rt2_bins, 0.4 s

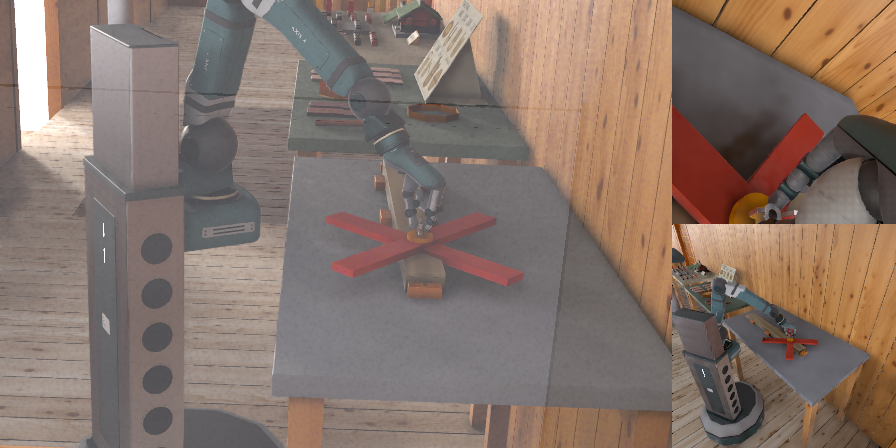R 277 -450 901, 1 -1 -100, 41 -91 1, 4, tips 15 32 125, 16 58 126, 6 45 63. Base. Camera -757 -1937 1509, 47 82 -32, 87 -49 5

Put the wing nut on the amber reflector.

0 128 128 125 128 128 128 239 128 115 131 127 139 132 128 128 128 128 128 128
